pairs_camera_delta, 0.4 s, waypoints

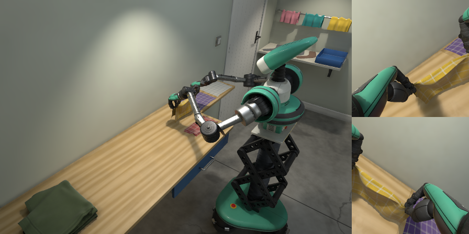R 129 -160 1875, -16 81 56, -79 -45 41, 0, tips 16 38 124, 22 50 126, 8 50 125, -12 46 121, -28 49 110. L -1 -73 1744, -5 74 67, 74 48 -47, 0, tips 12 -48 122, 21 -43 123, 4 -55 125, -13 -47 122, -27 -49 110. Base. Camera 1924, 1 -83 -56

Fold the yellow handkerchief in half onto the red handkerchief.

R: position x=+28 y=+15 z=-18 rotation rx=+0.9 ry=-0.6 rz=+1.0 thumb thumb_x=+5 thumb_y=+38 thumb_z=-21 index index_x=-4 index_y=-23 index_z=-12 middle middle_x=-3 middle_y=-11 middle_z=-6 ring ring_x=-1 ring_y=+1 ring_z=+0 little little_x=+0 little_y=+0 little_z=+0 | L: position x=+29 y=+16 z=-19 rotation rx=+1.4 ry=-0.8 rz=+0.6 thumb thumb_x=+8 thumb_y=-33 thumb_z=-21 index index_x=-3 index_y=+17 index_z=-9 middle middle_x=+1 middle_y=+11 middle_z=-5 ring ring_x=+0 ring_y=-1 ring_z=+0 little little_x=+0 little_y=+0 little_z=+0 | base forward=+0 left=+0 turn_left=+0.0
